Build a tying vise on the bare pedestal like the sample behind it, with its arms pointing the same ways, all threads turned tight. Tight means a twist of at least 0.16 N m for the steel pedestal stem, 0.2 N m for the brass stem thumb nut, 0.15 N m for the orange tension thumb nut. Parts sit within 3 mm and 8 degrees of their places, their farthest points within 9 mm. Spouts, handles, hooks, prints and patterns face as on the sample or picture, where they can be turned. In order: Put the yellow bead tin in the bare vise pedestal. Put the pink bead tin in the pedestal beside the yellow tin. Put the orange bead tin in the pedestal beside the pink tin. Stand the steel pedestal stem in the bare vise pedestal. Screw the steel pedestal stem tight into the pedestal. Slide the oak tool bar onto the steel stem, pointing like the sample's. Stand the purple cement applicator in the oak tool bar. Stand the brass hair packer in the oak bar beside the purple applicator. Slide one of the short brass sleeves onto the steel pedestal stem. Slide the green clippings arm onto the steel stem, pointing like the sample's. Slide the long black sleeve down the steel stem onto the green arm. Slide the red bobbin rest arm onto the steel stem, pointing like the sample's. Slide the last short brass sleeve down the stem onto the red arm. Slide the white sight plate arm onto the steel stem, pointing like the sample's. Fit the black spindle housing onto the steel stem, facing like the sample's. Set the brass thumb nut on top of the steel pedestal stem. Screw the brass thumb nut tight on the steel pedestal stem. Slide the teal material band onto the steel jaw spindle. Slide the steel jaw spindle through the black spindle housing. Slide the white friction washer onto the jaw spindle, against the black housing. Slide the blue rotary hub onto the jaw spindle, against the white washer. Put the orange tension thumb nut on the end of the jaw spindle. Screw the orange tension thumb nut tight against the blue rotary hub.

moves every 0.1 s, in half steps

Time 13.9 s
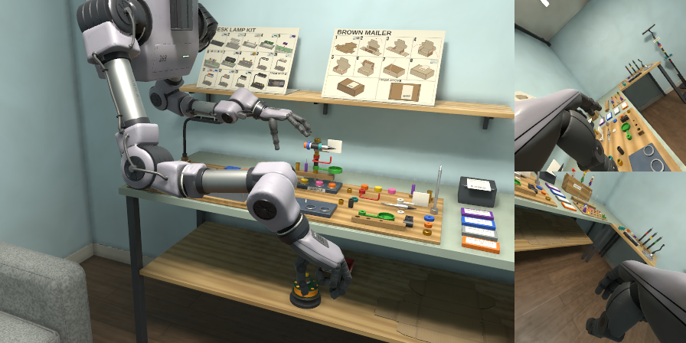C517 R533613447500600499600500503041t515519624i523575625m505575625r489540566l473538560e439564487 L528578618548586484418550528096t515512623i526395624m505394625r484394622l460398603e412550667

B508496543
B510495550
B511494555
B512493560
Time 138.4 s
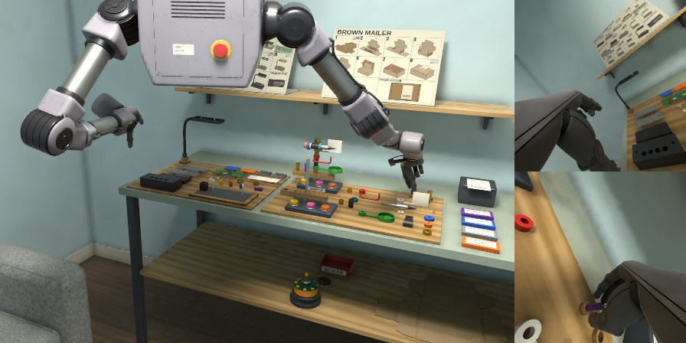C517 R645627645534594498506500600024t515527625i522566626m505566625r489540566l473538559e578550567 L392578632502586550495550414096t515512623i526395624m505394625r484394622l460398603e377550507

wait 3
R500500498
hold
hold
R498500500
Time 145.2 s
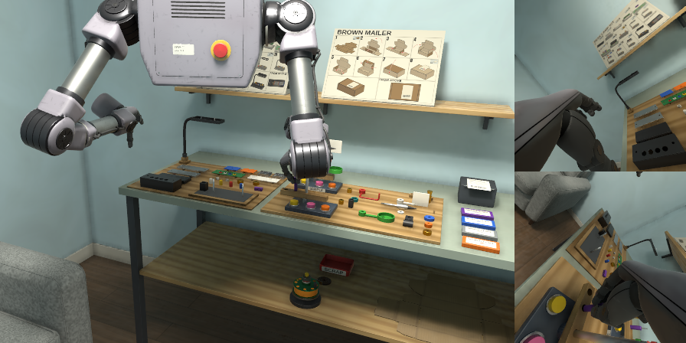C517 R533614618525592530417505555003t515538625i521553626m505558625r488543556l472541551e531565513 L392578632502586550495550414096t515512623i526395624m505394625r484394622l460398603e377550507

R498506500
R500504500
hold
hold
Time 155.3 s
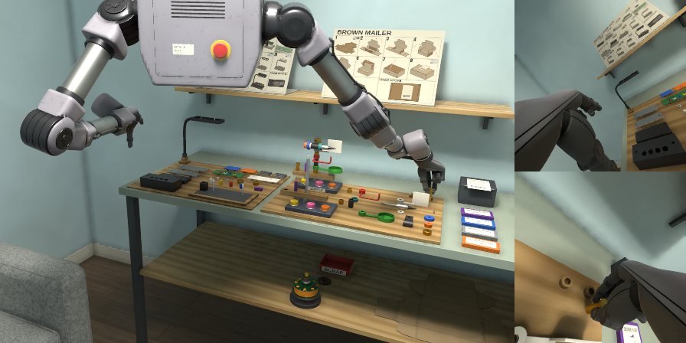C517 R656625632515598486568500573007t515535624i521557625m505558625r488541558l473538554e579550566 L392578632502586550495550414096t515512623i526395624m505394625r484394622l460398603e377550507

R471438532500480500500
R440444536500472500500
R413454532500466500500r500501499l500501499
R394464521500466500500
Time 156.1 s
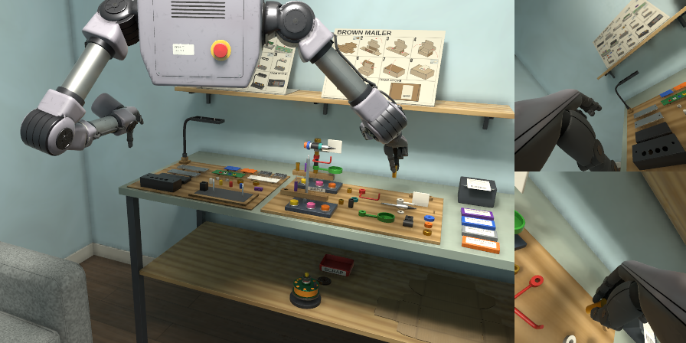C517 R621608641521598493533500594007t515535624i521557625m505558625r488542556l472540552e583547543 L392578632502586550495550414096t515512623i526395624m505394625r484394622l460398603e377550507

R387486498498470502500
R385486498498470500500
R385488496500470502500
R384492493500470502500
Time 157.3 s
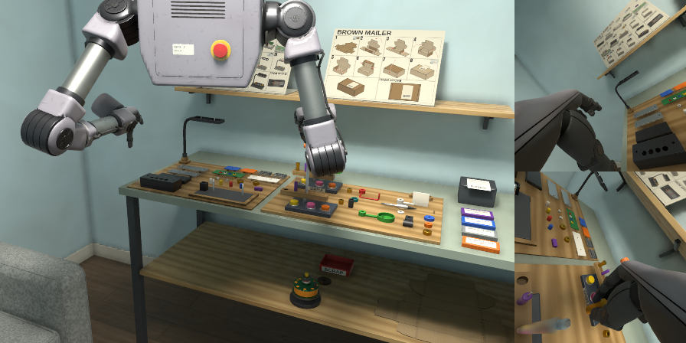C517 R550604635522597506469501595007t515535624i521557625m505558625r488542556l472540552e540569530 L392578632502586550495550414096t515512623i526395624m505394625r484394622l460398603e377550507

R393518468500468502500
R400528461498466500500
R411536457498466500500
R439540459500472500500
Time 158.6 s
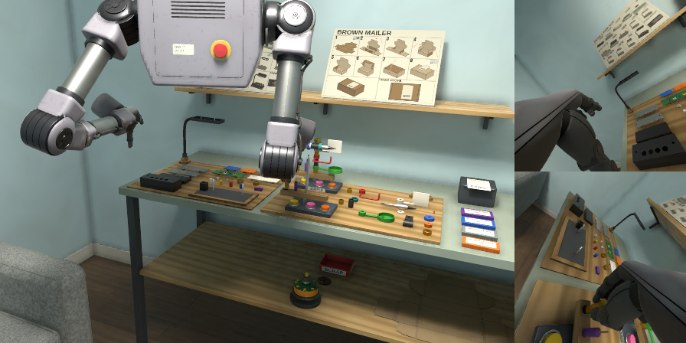C517 R525614623518597513440501580007t515535624i521557625m505558625r488542556l472540552e513568521 L392578632502586550495550414096t515512623i526395624m505394625r484394622l460398603e377550507

R501504496503500510500
R501506494503500508500
R500506498
R498506500t502512496r500501500l500501499
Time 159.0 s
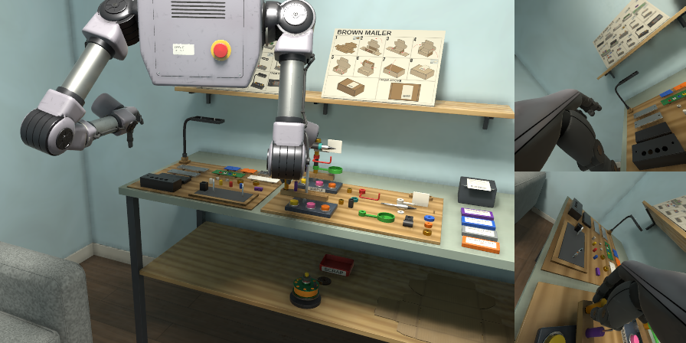C517 R525615622513598514440497580007t515535624i521557625m505558625r488542556l472540552e518568519 L392578632502586550495550414096t515512623i526395624m505394625r484394622l460398603e377550507

R500506500
hold
hold
hold
hold
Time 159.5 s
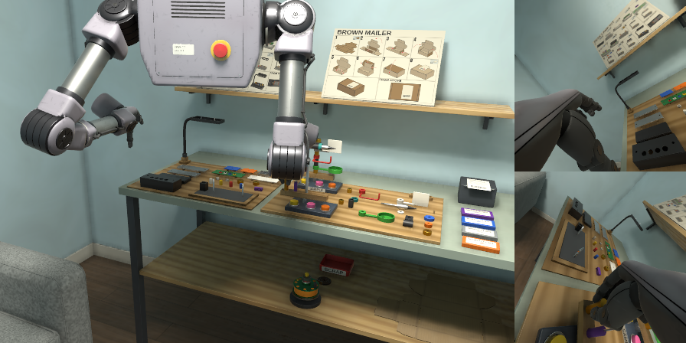C517 R525616622513598514440497580007t515536624i521557625m505558625r488543556l472541551e518568519 L392578632502586550495550414096t515512623i526395624m505394625r484394622l460398603e377550507

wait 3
R500506500
R500512500
R500514500
R500512500
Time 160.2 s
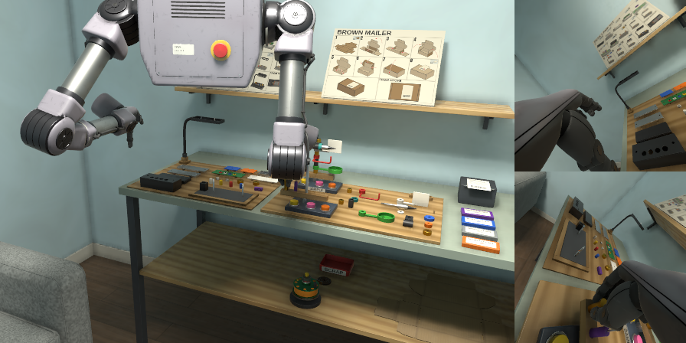C517 R525618622513598514440497580007t515536624i521557625m505558625r488543556l472541551e518568519 L392578632502586550495550414096t515512623i526395624m505394625r484394622l460398603e377550507

R500508500
hold
hold
Rt501509498i500495499m500496499
Rt500503499i500498499m500499499
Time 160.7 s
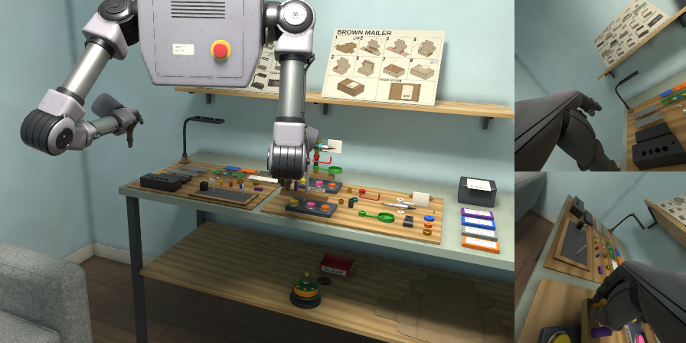C517 R525619622513598514440497580007t515536624i521557625m505559625r488543556l472541551e518568519 L392578632502586550495550414096t515512623i526395624m505394625r484394622l460398603e377550507

Rt500499500i500500499m500501500
Ri500501500
Ri500501500m500501500
Rt500499500i500501500m500501500
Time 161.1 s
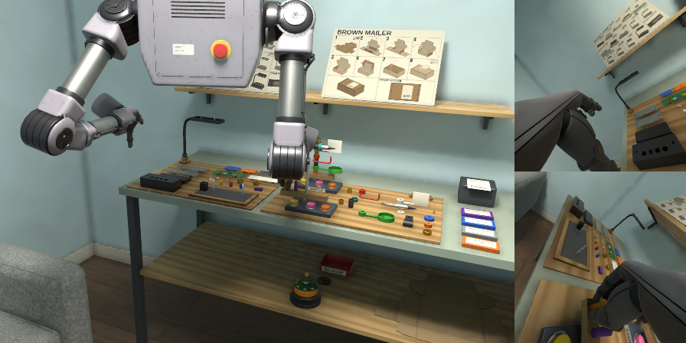C517 R525619622513598514440497580010t515534625i521559625m505560625r488543556l472541551e518568519 L392578632502586550495550414096t515512623i526395624m505394625r484394622l460398603e377550507

Rt500497500i500503500m500503500
Rt500493500i501508500m500506500r500499503l500499502
Rm500506500r500499505l500499504
Rm500503500r500499505l500499504
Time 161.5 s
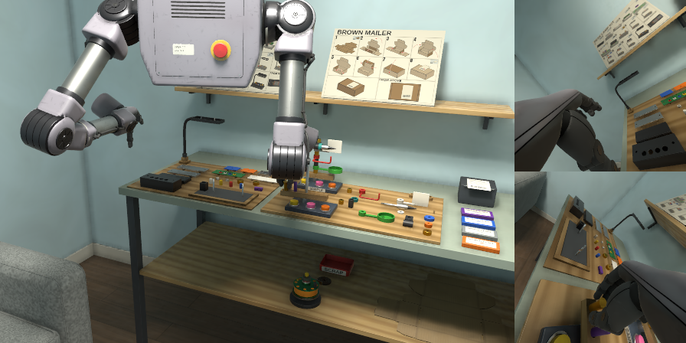C517 R525619622513598514440497580022t515528625i522565625m505566625r488542559l472540553e518568519 L392578632502586550495550414096t515512623i526395624m505394625r484394622l460398603e377550507

Rt500499500m500501500r500499505l500499505
Rr500499504l500499504
Rr500498504l500499504
Rl500499502
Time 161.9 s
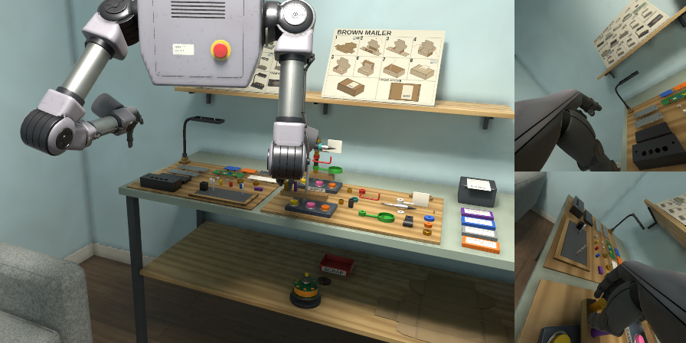C517 R525619622513598514440497580024t515527625i522567625m505566625r489541565l473539558e518568519 L392578632502586550495550414096t515512623i526395624m505394625r484394622l460398603e377550507

hold
hold
R500486500t500497500i500503500m500503500
R500470502
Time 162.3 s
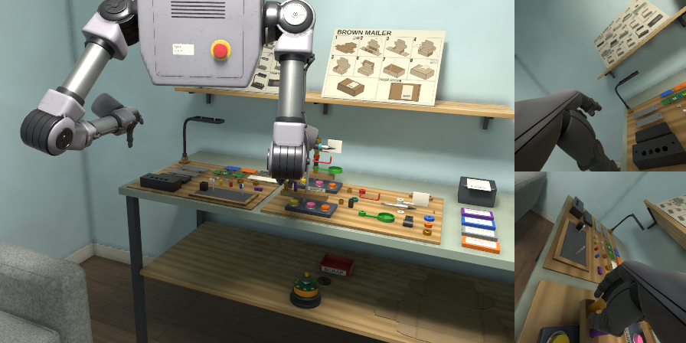C517 R525617622513598514440497580027t515526625i522568625m505568625r489540566l473538559e518568519 L392578632502586550495550414096t515512623i526395624m505394625r484394622l460398603e377550507

R500450502
R501440504500502502500m500501500
R510438526499508504500
R525444552497514508500
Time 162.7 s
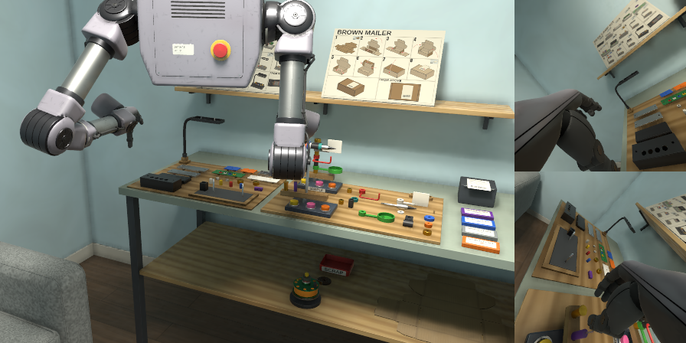C517 R526605625512598513443496582030t515524625i523570625m505570625r489540566l473538559e518569521 L392578631502586550495550414096t515512623i526395624m505394625r484394622l460398603e377550507

R547456565496518512500
R569470565496520512500
R587486553496520512500
R595500542496520512500
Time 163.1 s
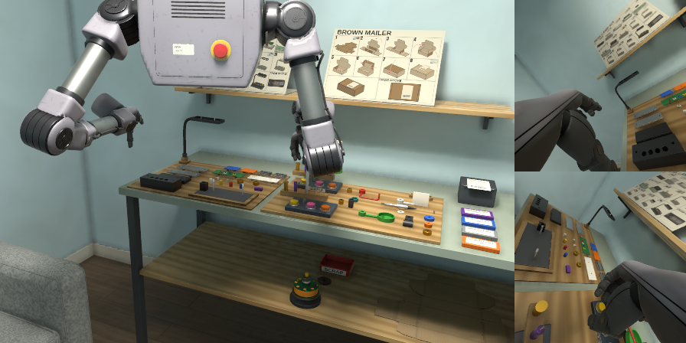C517 R541600638505599509456494589030t515524625i523570625m505570625r489540566l473538559e542569533 L392578632502586550495550414096t515512623i526395624m505394625r484394622l460398603e377550507

R601514527498522512500
R601524513498522512500
R594536489498522512500
R583538470498522512500
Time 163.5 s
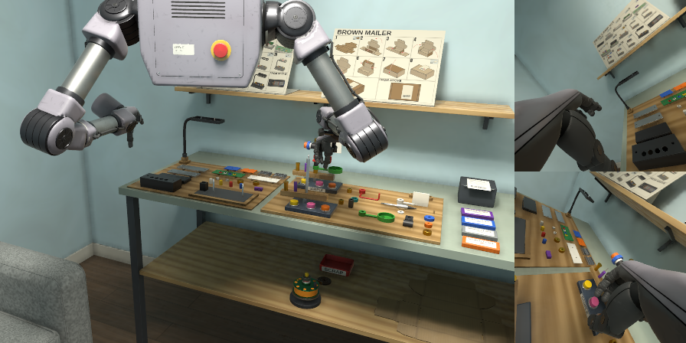C517 R561606639497600507471493595030t515524625i523570625m505570625r489540566l473538559e569557533 L392578632503586550495550414096t515512623i526395624m505394625r484394622l460398603e377550507

R557536454496520512500
R531526454497514508500
R508514471499508504500
hold
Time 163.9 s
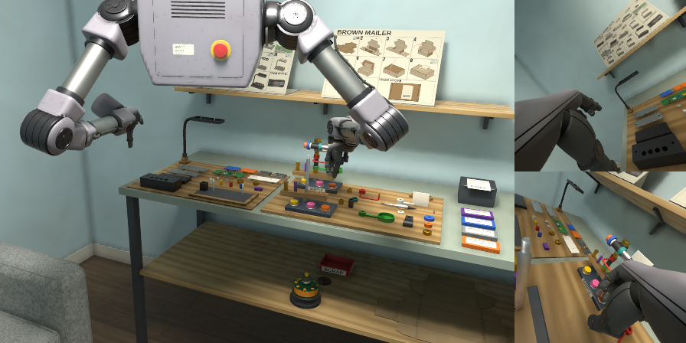C517 R567610631493600506480493598030t515524625i523570625m505570625r489540566l473538559e578548526 L392578632502586550495550414096t515512623i526395624m505394625r484394622l460398603e377550507

R500500500
hold
B499500500
B493496504
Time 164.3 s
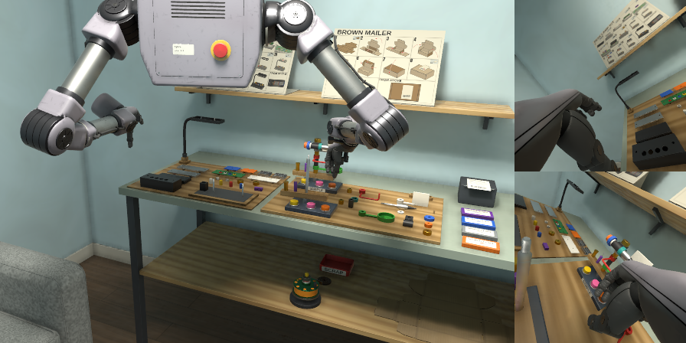C517 R567610631493600506480493598030t515524625i523570625m505570625r489540566l473538559e578547525 L392578632502586550495550414096t515512623i526395624m505394625r484394622l460398603e377550507

B482488512
B469478522
B459471529
B453467533
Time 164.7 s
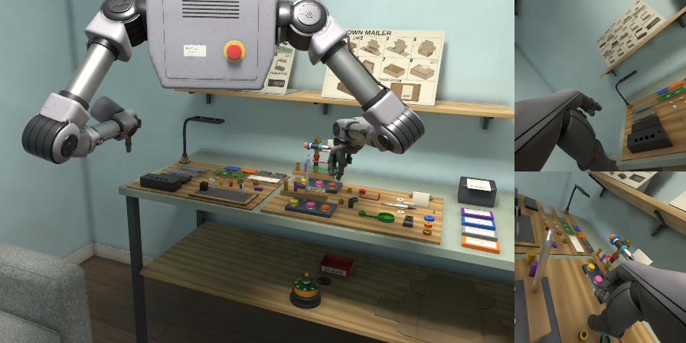C517 R570610624493600505473493596030t515524625i523570625m505570625r489540566l473538559e586548520 L395578612499587550501550414096t515512623i526395624m505394625r484394622l460398603e386550490

B451466533
B452466533
B458470529
B468477523
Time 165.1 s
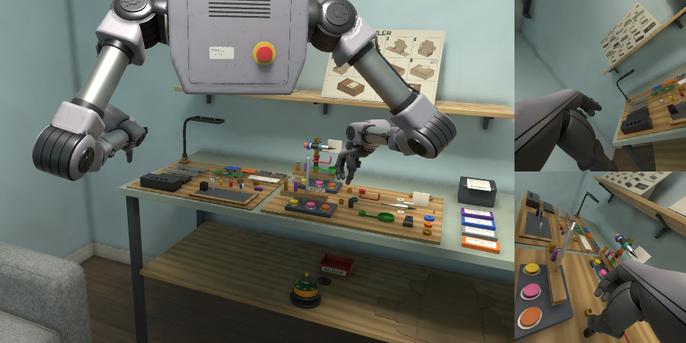C517 R575610613492600504465493593030t515524625i523570625m505570625r489540566l473538559e601548511 L402578586495586550509550414096t515512623i526395624m505394625r484394622l460398603e405550463

B481487514
hold
hold
hold
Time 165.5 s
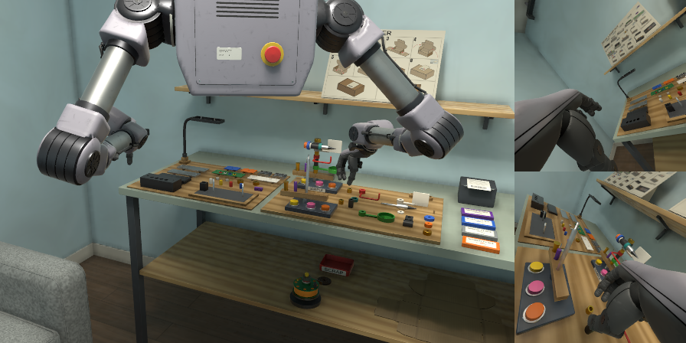C517 R575610612492600505463493593030t515524625i523570625m505570625r489540566l473538559e605547510 L403578583493586550510550414096t515512623i526395624m505394625r484394622l460398603e410550456

hold
hold
hold
R502516514497514508500
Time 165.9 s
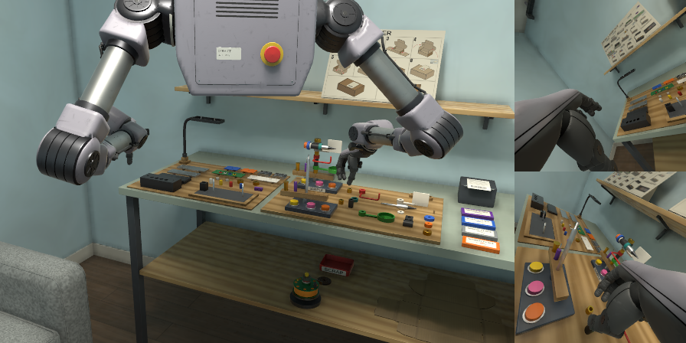C517 R575610612492600504464493593030t515524625i523570625m505570625r489540566l473538559e604548510 L403578582494586550510550414096t515512623i526395624m505394625r484394622l460398603e410550457

R504536531492530515500
R504556545489542523500
R503564549488548525500
R502558539491542523500
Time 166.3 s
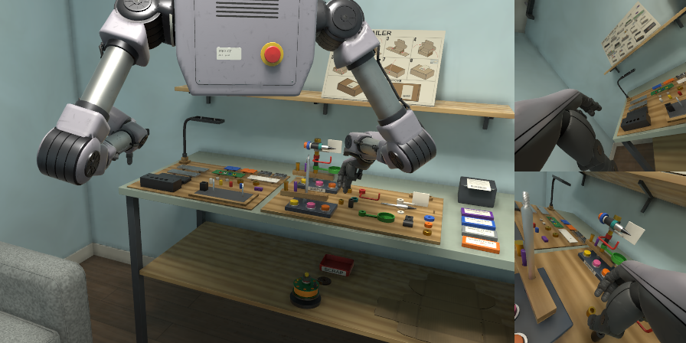C517 R575622621476597501494497600030t515524625i523570625m505570625r489540566l473538559e593558515 L403578582493586550510550414096t515512623i526395624m505394625r484394622l460398603e410550457

R500544526491532517500
R502524512495518507500
R501508504500506502500
hold
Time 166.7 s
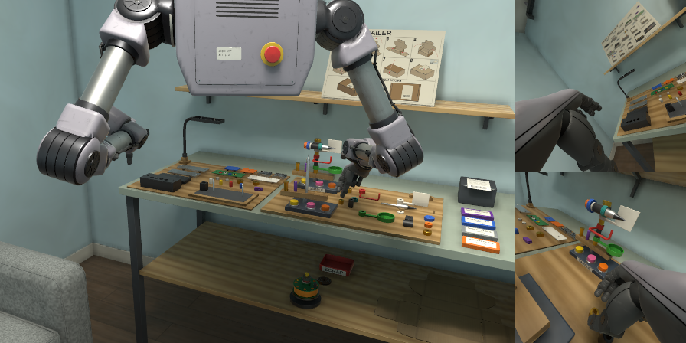C517 R575626624471596502505500600030t515524625i523570625m505570625r489540566l473538559e587562519 L403578582494586550510550414096t515512623i526395624m505394625r484394622l460398603e410550457

hold
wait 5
R502500502
hold
hold
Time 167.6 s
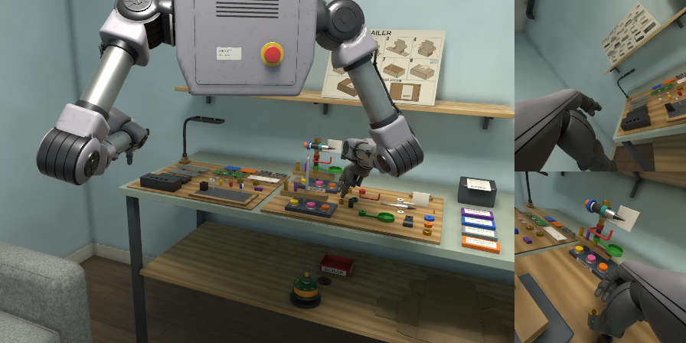C517 R576626624471596502505500600030t515524625i523570625m505570625r489540566l473538559e587562519 L403578582494586550510550414096t515512623i526395624m505394625r484394622l460398603e410550457

hold
R498512500
R498522500
R498526500
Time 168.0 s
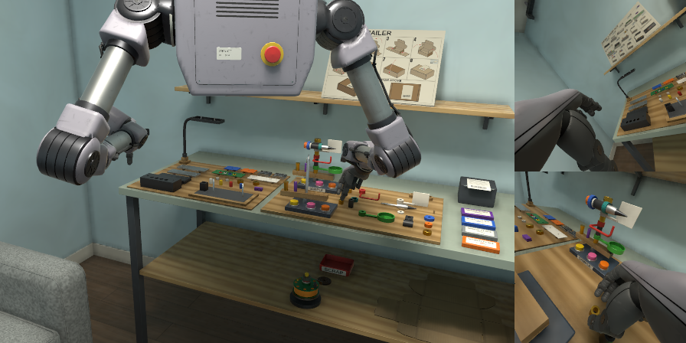C517 R575629624471596502505500600030t515524625i523570625m505570625r489540566l473538559e586563520 L403578582494586550510550414096t515512623i526395624m505394625r484394622l460398603e410550457

R500520502
R502518502
R500518500
R500512498
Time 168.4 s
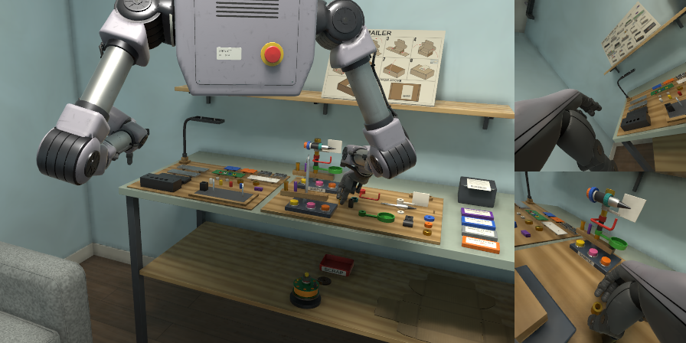C517 R575633624471596502505500600030t515524625i523570625m505570625r489540566l473538559e584564521 L403578582494586550510550414096t515512623i526395624m505394625r484394622l460398603e410550457

hold
hold
R500500500t500503500i500498500m500498500
Rt500506500i500495500m500495500
Rm500495500
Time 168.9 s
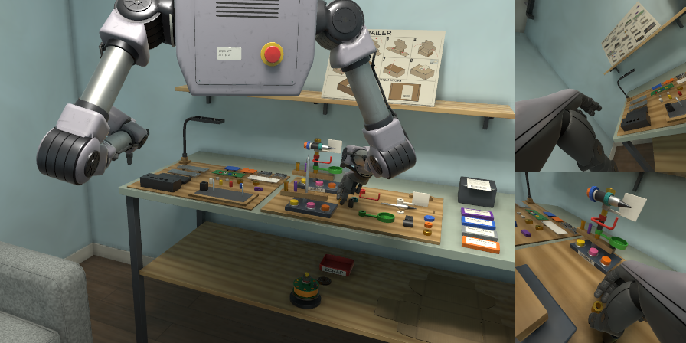C517 R576633624471596502505500600023t515528625i522567625m505566625r489540566l473538559e583564521 L403578582494586550510550414096t515512623i526395624m505394625r484394622l460398603e410550457

Rt500505500i500495500m500495500
Rt500505500i500495500m500495500
Rt500505500i500495500m500495500
Rt500505500i500495500m500495500
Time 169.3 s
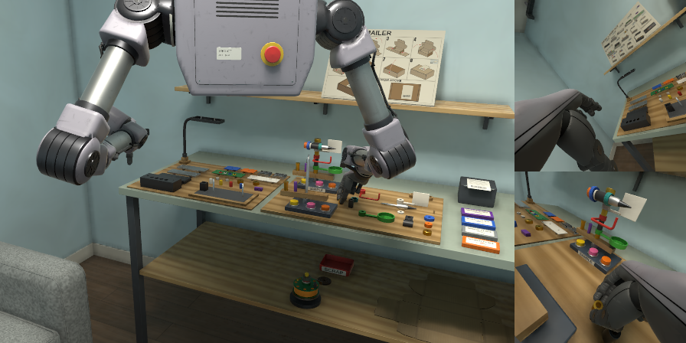C517 R576633624471596502505500600013t515533625i522561626m505561626r489540566l473538559e583564521 L403578582494586550510550414096t515512623i526395624m505394625r484394622l460398603e410550457

Rt500500499m500499500
Rt501505498i500498499m500498499
Rt501510497i500497499m500496498r500501498l500500498
Rt501514496i500496498m500495497r500500497
